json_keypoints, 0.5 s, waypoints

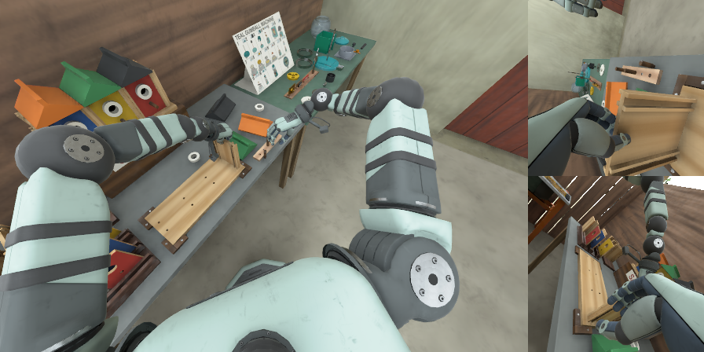R 523 -230 957, 1 34 -94, 3 94 34, 24, tips 13 21 104, 18 58 106, 3 58 105, -10 58 102. L 636 -44 918, 38 17 -91, -38 93 1, 4, tips 14 -35 104, 18 -53 106, 4 -50 104, -9 -32 50. Base. Camera 117 -25 1445, 50 -19 -85, -35 -94 0
{"right": {"points": [521.9, -271.1, 1070.0, 522.5, -250.7, 949.8, 523.6, -209.4, 964.8], "thumb": [12.9, 21.1, 104.5], "index": [17.6, 57.5, 105.5], "middle": [3.4, 57.6, 105.5], "ring": [-10.4, 57.7, 102.3]}, "left": {"points": [590.4, -63.6, 1027.7, 631.1, -32.7, 918.5, 640.0, -54.6, 918.2], "thumb": [14.5, -35.3, 103.8], "index": [17.6, -52.8, 106.1], "middle": [3.9, -50.3, 104.4], "ring": [-8.7, -32.0, 49.5]}, "base": [0.0, 0.0, 0.000]}

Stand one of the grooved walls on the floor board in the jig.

{"right": {"points": [521.9, -270.6, 1070.5, 522.1, -250.7, 950.1, 523.7, -209.1, 965.2], "thumb": [12.8, 20.2, 104.5], "index": [17.6, 57.6, 105.4], "middle": [3.4, 57.4, 105.3], "ring": [-10.4, 57.6, 102.3]}, "left": {"points": [590.3, -63.7, 1027.6, 629.5, -29.6, 918.3, 641.0, -57.9, 917.9], "thumb": [14.8, -30.5, 103.7], "index": [17.2, -57.3, 106.3], "middle": [3.8, -55.0, 104.8], "ring": [-8.7, -32.1, 49.4]}}
